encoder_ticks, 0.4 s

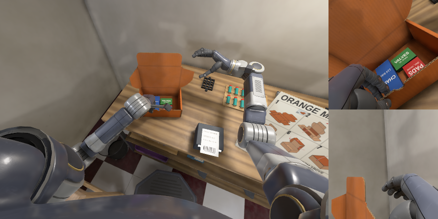R joints 14 54 -12 39 101 -85 -49, 620 -68 233, -20 88 -44, 61 46 64, 85, tips 15 -4 124, 22 96 125, 4 97 125, -13 97 122, -27 97 106. L joints 55 29 -88 117 3 -89 46, 439 134 69, 0 0 -100, -100 -9 0, 0, tips 16 -42 123, 25 -54 125, 5 -55 125, -13 -54 121, -27 -53 109. Torso joints 600. Base. Head 9 57. Camera 103 11 628, 53 9 -84, 16 -99 0
2210,2666,1914,2491,3202,1083,1494,85,15,-4,124,22,96,125,4,97,125,-13,97,122,-27,97,106,2672,2378,1050,3376,2086,1031,2572,0,16,-42,123,25,-54,125,5,-55,125,-13,-54,121,-27,-53,109,600,0,0,2048,2153,2699

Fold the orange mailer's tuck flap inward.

2209,2669,1914,2485,3202,1083,1492,85,15,-3,124,21,97,125,4,97,125,-13,97,122,-27,97,106,2686,2370,1037,3367,2080,1047,2569,0,19,-72,107,20,-38,117,5,-47,121,-12,-51,120,-27,-52,109,600,0,0,2048,2152,2699
